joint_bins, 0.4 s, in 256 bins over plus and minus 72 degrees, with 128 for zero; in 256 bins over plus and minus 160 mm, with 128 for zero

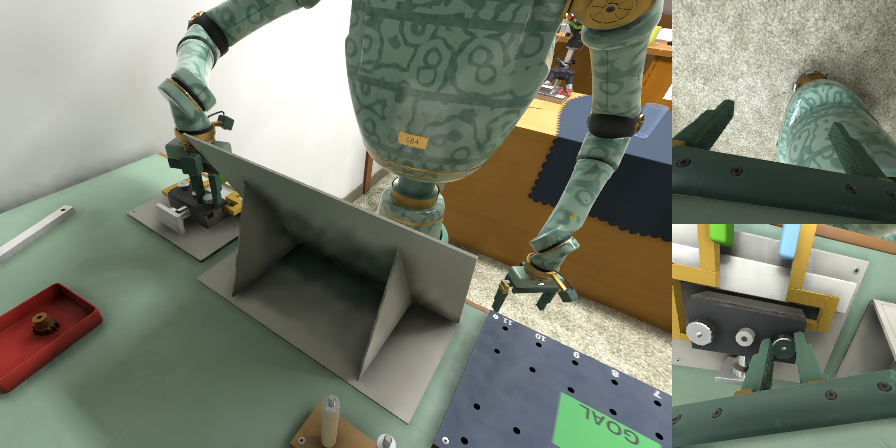R joints 29 61 -44 110 91 -102 55, 379 -346 864, 0 0 -100, -27 96 0, 24. L joints -33 25 -12 87 30 -52 57, 79 334 587, 0 0 -100, 51 -86 0, 110. Torso joints 382. Base. Camera 818 139 1277, -72 -32 -61, -44 90 4

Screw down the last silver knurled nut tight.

128 128 128 129 128 127 213 1 128 128 128 128 128 128 128 255 128 128 128 128
